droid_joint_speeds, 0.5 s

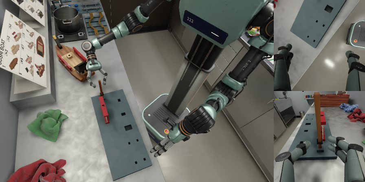R joints 19 27 49 97 -80 -15, 551 -290 124, 36 86 -37, 92 -39 0, 42, tips 0 -30 146, 12 29 146, -12 28 147. L joints 20 3 100 16 -104 10, 557 202 210, 25 -21 -94, -97 -11 -23, 126, tips 0 75 145, 12 -74 147, -12 -74 147. Torso joints 906. Base. Camera 838 241 926, -43 -36 -83, -72 69 8

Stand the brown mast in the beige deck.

[0.07, -0.13, -0.09, -0.11, 0.06, -0.03, 0.83, 0.000, 0.018, 0.000, 0.000, -0.012, 0.000, 0.000, -0.015, 0.000, 0.00, 0.00, 0.00, 0.00, 0.00, 0.00, 0.00, 0.000, 0.000, 0.000, 0.000, 0.000, 0.000, 0.000, 0.000, 0.000, 0.000, 0.000, 0.000, 0.000]
